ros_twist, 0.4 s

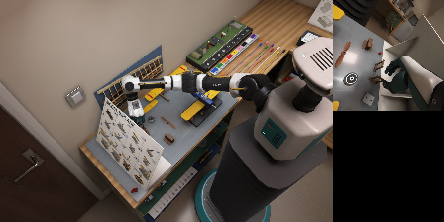R 404 -530 966, 13 -1 -99, 11 99 1, 20, tips 15 29 124, 24 64 126, 6 64 126, -10 40 66, -21 39 60. Base. Camera 593 175 2071, -26 -50 -82, -86 51 -4

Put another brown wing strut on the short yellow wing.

twist: {linear: {x: -0.001, y: 0.000, z: -0.007}, angular: {x: 0.00, y: 0.00, z: 0.00}}
gripper: {position: 0.021}
thumb: {thumb_x: 0.000, thumb_y: 0.000, thumb_z: 0.000}
index: {index_x: 0.000, index_y: 0.000, index_z: 0.000}
middle: {middle_x: 0.000, middle_y: 0.000, middle_z: 0.000}
ring: {ring_x: 0.000, ring_y: 0.000, ring_z: 0.000}
little: {little_x: 0.000, little_y: 0.000, little_z: 0.000}
cmd_vel: {linear: {x: 0.000, y: 0.000}, angular: {z: 0.000}}
